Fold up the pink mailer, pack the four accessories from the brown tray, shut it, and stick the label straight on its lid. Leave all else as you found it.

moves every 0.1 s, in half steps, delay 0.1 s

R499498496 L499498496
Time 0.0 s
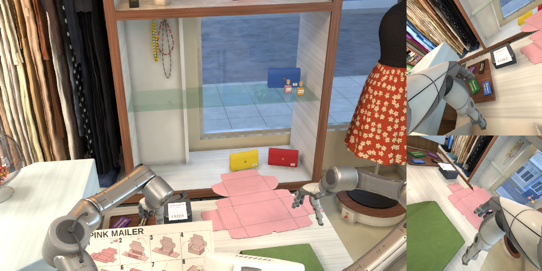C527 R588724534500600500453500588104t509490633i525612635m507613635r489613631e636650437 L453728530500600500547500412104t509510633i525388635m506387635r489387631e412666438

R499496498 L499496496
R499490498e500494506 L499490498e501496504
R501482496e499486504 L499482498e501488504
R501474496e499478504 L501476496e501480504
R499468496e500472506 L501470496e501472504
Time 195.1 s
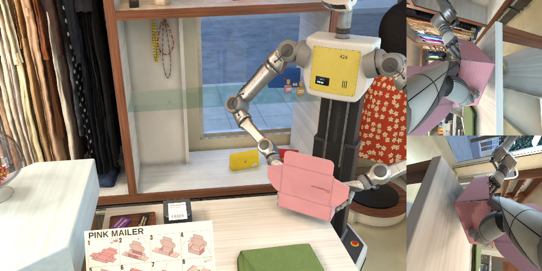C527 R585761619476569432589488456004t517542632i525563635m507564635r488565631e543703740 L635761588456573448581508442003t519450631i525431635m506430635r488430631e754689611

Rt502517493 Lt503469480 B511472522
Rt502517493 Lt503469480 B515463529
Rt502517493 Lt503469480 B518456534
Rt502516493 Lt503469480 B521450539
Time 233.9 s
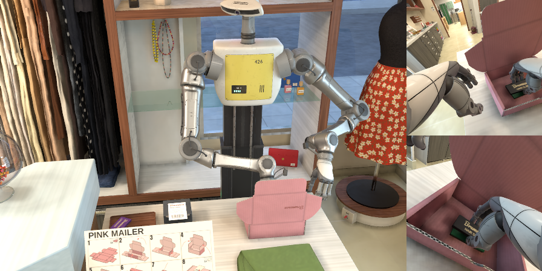C527 R569771588500600500507500400034t514524634i524575635m506575635r488574631e482712638 L611747597465594498486497599049t513482634i525416635m507416635r488415632e681696692

Rt499496499i500505500m500505500r500505500
Rt499492499i500508500m500509500r500508500
Rt498491500i500511500m500511500r500510500
Rt499491500i500512500m500511500r500511500
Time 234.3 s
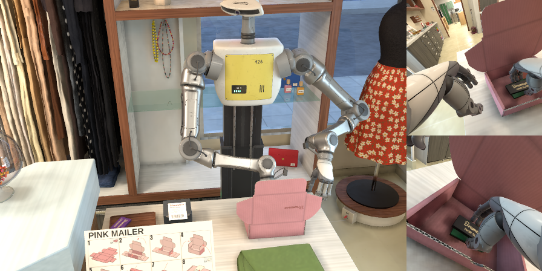C527 R569771588500600500507500400047t513519633i524581635m506582635r488581632e482712638 L611746597465594498486497599049t513482634i525416635m507416635r488415632e681696692

Rt499491500i500512500m500510500r500511500
Rt498491500i500511500m500510500r500511500
Rt498490500i500511500m500511500r500511500
Rt498490500i500511500m500511500r500511500
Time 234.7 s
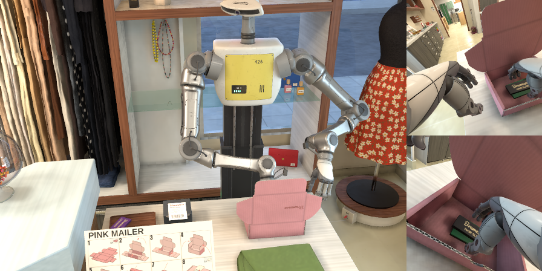C527 R569771588500600500507500400072t512508634i525597635m507595635r488595632e482712638 L611747597465594498486497599049t513482634i525416635m507416635r488415632e681696692

Rt498489500i500510500m500511500r500511500
Rm500507500
Ri500502500m500503500
Ri500499500
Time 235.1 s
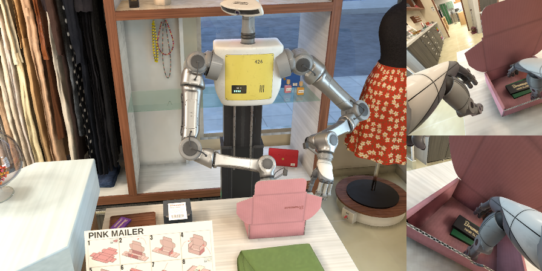C527 R569771588500600500507500400096t510495634i525607636m507607635r488608632e482712638 L611747597465594498486497599049t513482634i525416635m507416635r488415632e681696692

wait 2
R499484503
R499460503
R496434501e491486480
R492416503e489480474
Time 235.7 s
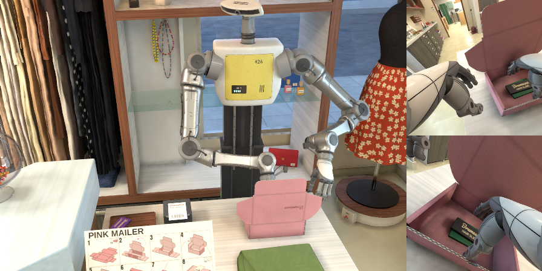C527 R569765588500600500507500400096t510495634i525607636m507607635r488608632e482711638 L611747597465594498486497599049t513482634i525416635m507416635r488415632e681696692

R471418502e476482481
R439436501501504502500e450486492
R411460500501506504500e430488502
R398478501501506504500e421488511
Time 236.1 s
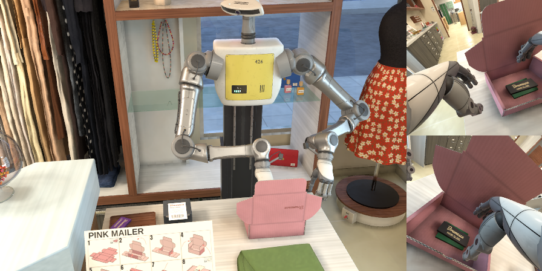C527 R560750588500600499505499400096t510495634i525607636m507607635r488608632e475708634 L611747597465594498486497599049t513482634i525416635m507416635r488415632e681696692

R394488500499506504500e418486519
R394490500499508504500e416482522
R396490501501508504500e417478524
R396490501501508504500e418474527
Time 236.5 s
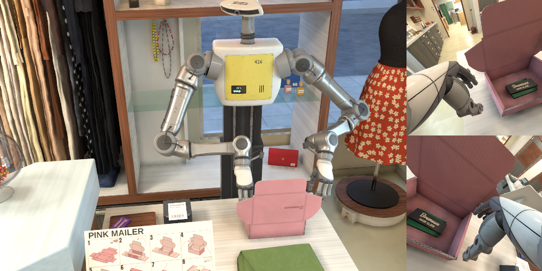C527 R538747587498600499500499400096t510495634i525607636m507607635r488608632e456705638 L611746597465594498486497599049t513482634i525416635m507416635r488415632e681696692

R394492502499506504500e420470531
R396492501499506504500e420466533
R396492501501508504500e425462534
R395494504501508504500e426460537
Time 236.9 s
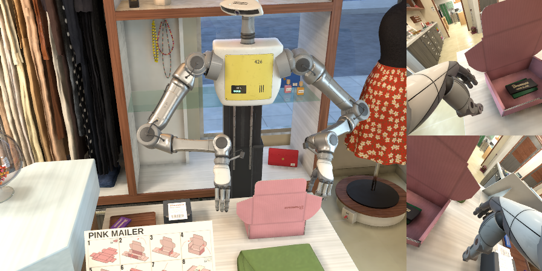C527 R515745587495600500495500400096t510495634i525607636m507607635r488608632e438698645 L611746597465594498486497599049t513482634i525416635m507416635r488415632e681696692

R395496504499508504500e430458540
R398498505499508504500e434456541
R398498505499510504500e438452541
R396498506499510504500e444450544
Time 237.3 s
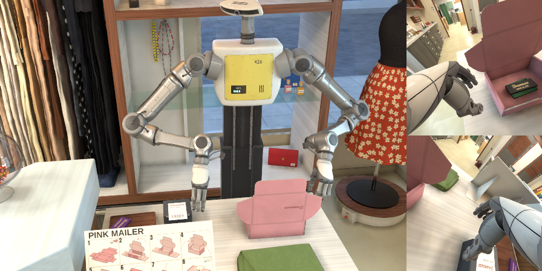C527 R491745588492600501489500401096t510495634i525607636m507607635r488608632e422689654 L611746597465594498486497599049t513482634i525416635m507416635r488415632e681696692

R396498506499510504500e447448542
R396498506499510504500e451446541
R398500507499508504500e457446541
R398500507499508504500e461446540
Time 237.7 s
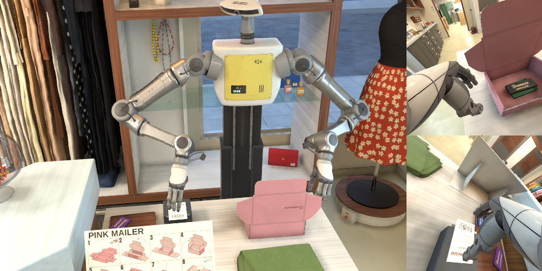C527 R468745589489599501482499402096t510495634i525607636m507607635r488608632e410677664 L611746597465594498486497599049t513482634i525416635m507416635r488415632e681696692

R398500505499510504500e466446536
R398498505499510504500e470446534
R396498508499510504500e475448530
R396498508499510504500e478450527
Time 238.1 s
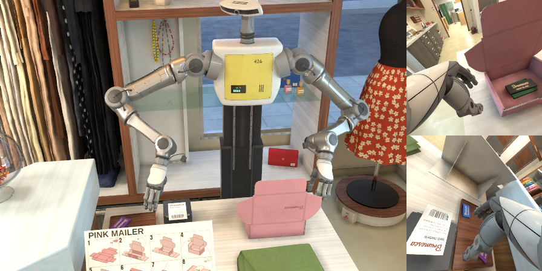C527 R445745589487599502475498403096t510495634i525607635m507607635r488608632e402665673 L611746597465594498486497599049t513482634i525416635m507416635r488415632e681696692

R398498505499508504500e482454526
R398498507499508504500e485458524
R400506506499510504500e490468519
R404520505498512505500e496488512
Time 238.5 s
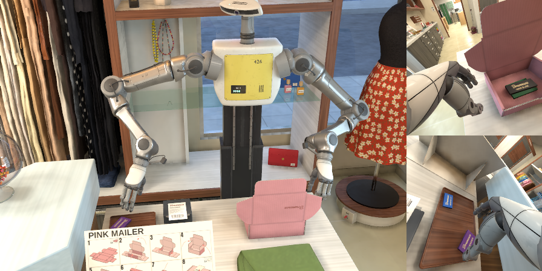C527 R422745590484599503468498405096t510495634i525607636m507607635r488608632e397654679 L611746597466594498486497599049t513482634i525416635m507416635r488415632e681696692

R423546504498512507500
R455576504500512506500
R479570501499510504500
R496534501
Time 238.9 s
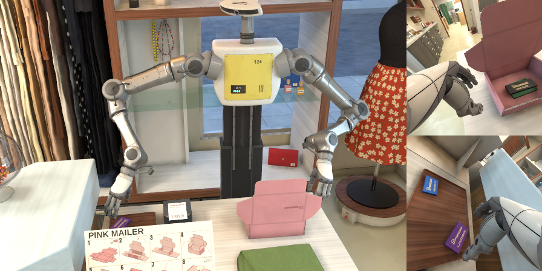C527 R408758591481598505460497408096t510495634i525607636m507607635r488608632e398658680 L611746597466594498486497599049t513482634i525416635m507416635r488415632e681696692

R503506503499500503500
hold
hold
hold
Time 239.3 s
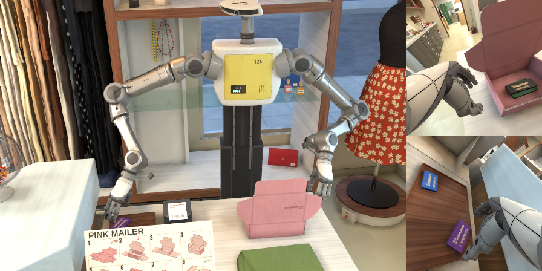C527 R407760591480598504459496409096t510495634i525607635m507607635r488608632e400662681 L611746597466594498486497599049t513482634i525416635m507416635r488415632e681696692

R502498499
hold
R503496501
R503496501
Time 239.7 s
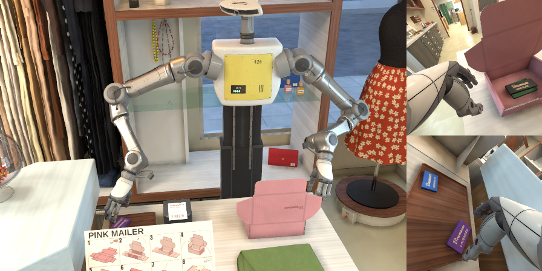C527 R407760591480598504459496409096t510495634i525607636m507607635r488608632e400663680 L611746597466594498486497599049t513482634i525416635m507416635r488415632e681696692

hold
hold
R501530502
R501560502
R501556502
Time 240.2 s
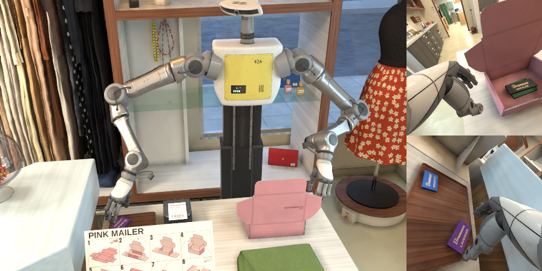C527 R407763590480598504459496409096t510495634i525607635m507607635r488608632e400665680 L611746597466594498486497599049t513482634i525416635m507416635r488415632e681696692

R501540502
R501530504e512524493
R503522503e510518492
R503512501e507512495
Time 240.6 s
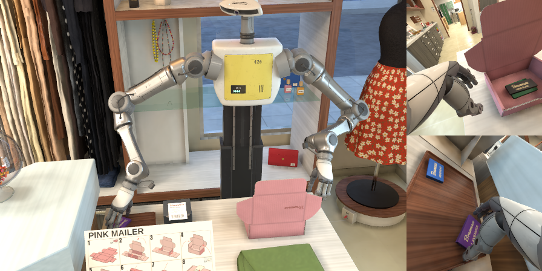C527 R407773591480598505459496409096t510495634i525607635m507607635r488608632e404673680 L611746597466594498486497599049t513482634i525416635m507416635r488415632e681696692

hold
hold
hold
Rt500502500i500499500m500499500r500499500
Rt501506500i500495500m500495500r500496500
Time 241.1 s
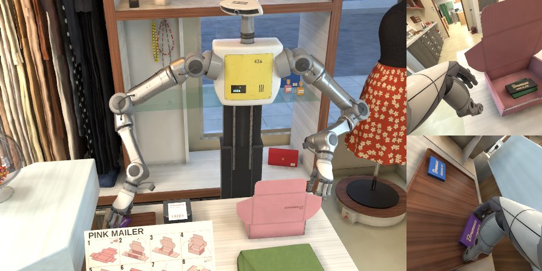C527 R407775590480598505459496409096t509495634i525607635m507607635r488608632e405674679 L611746597466594498486497599049t513482634i525416635m507416635r488415632e681696692

Rt501509500i500492500m500492500r500493500
Rt502512501i500489500m500490500r500490500
Rt501507501i500497500m500499500r500494500
Rt501521501i500490501m500495500r500495500
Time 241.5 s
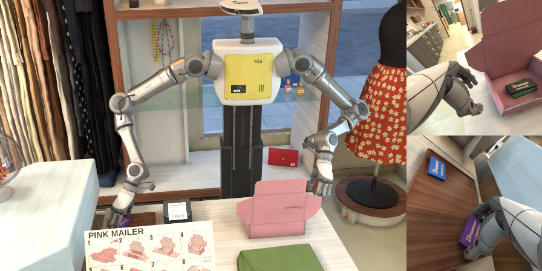C527 R407775591480598505460496409083t510499633i524599635m507599635r488599632e405674679 L611746597465594498486497599049t513482634i525416635m507416635r488415632e681696692

Rt502539497i499482500m500491499
Rt504551492i499473499m500486499
Rt504549492
Rt504549491i499472498m499484498r500498500
Rt503548491
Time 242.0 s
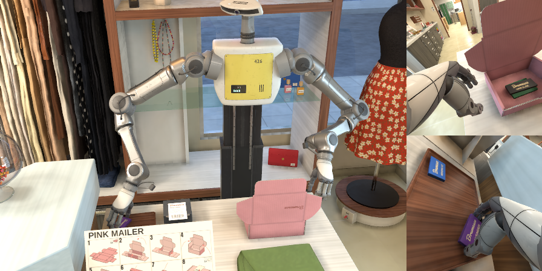C527 R408774591480598505459496409079t511504634i525598636m507599636r488595632e404674679 L611746597465594498486497599049t513482634i525416635m507416635r488415632e681696692

Rt503548491
Rt503548491
R500498500t503548491
R498474501t503547491
R498444501t503547491m500484498
R503424503498494501500t502540495i498475499m500486499
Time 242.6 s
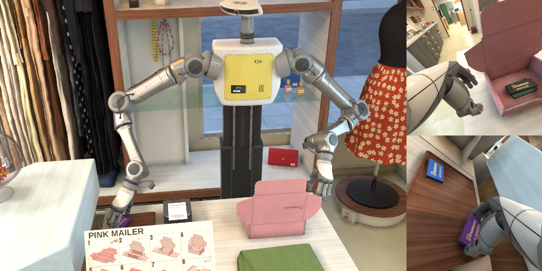C527 R407771590480598505459496409078t511504634i525599636m507599635r488594632e404672679 L610746597466594498486497599049t513482634i525416635m507416635r488415632e681696692

R508416505500488500500t502539495i498476499
R513414506500478500500t502539495e474420503
R520420503500468500500t502540495e477418502
R539438501502464499500t502543493i498474498m499485498
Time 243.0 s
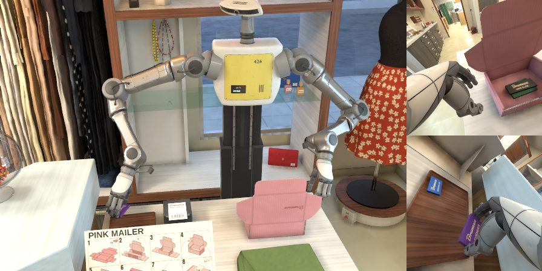C527 R409753591479598501471495404079t511504634i525599636m507599635r488594632e398657682 L611746597466594498486497599049t513482634i525416635m507416635r488415632e681696692

R558456500502464499500t503546492i498472498m499484498
R578474499500464500500t503547491
R593488498500464500500t503546492
R599496498499464498500t503546492
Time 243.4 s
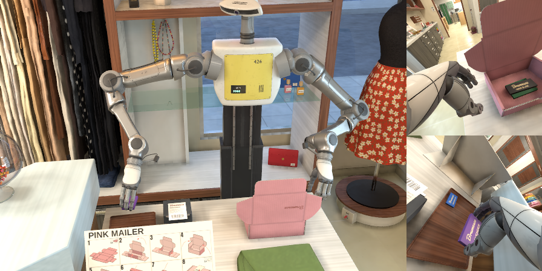C527 R423745590479598496499496400078t511504634i525599636m507599635r488594632e396648682 L611746597466594498486497599049t513482634i525416635m507416635r488415632e681696692

R602496499499464498500t502544492i498473498e506516476
R602498499502464499500t502543493m499485498
R599498498502464499500t502542493i498474498
R602498499499464498500t502541494i498475499
